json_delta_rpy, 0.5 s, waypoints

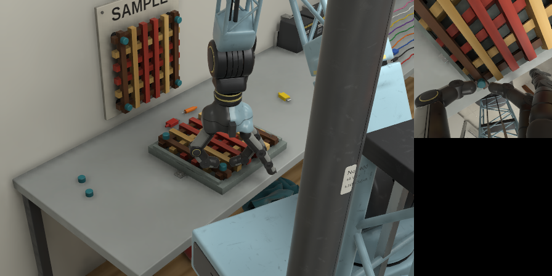R 522 -31 894, 0 0 -100, -32 -95 0, 22, tips 0 -25 157, 30 104 171, 0 20 159, -30 106 171. Camera -377 513 1676, 73 -40 -56, -47 -88 2

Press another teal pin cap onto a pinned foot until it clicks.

{"arm": {"position": {"x": 4.8, "y": 12.3, "z": 31.2}, "rotation": {"roll": 0.0, "pitch": 0.0, "yaw": 1.0}, "grip": 0.19, "thumb": {"thumb_x": 0.0, "thumb_y": -1.5, "thumb_z": 1.1}, "index": {"index_x": 0.0, "index_y": 20.3, "index_z": -13.7}, "middle": {"middle_x": 0.0, "middle_y": 3.4, "middle_z": 1.0}, "ring": {"ring_x": 0.0, "ring_y": 17.9, "ring_z": -13.5}}}
